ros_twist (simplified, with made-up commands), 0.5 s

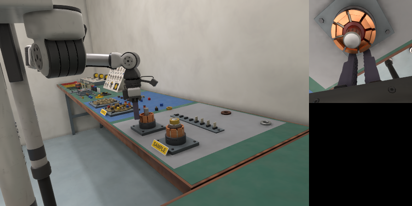R 488 188 64, 0 0 -100, -29 -96 0, 12. Base. Camera 224 -599 305, 40 89 -23, 90 -42 -8

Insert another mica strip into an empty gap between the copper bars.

twist: {linear: {x: 0.023, y: -0.008, z: 0.093}, angular: {x: 0.01, y: 0.02, z: 0.01}}
gripper: {position: 0.012}
cmd_vel: {linear: {x: 0.000, y: 0.000}, angular: {z: 0.000}}
